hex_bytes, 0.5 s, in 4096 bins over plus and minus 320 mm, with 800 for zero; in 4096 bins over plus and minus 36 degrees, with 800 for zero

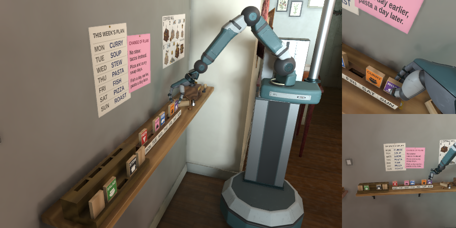R 28 509 1389, -13 94 -31, -93 -1 36, 22, tips 15 28 125, 21 65 125, 4 65 125. Base. Camera 607, 0 39 92, 100 0 0

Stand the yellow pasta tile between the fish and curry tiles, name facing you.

7427E16A77B17EE8CAC41800800800800800800800800800800800800
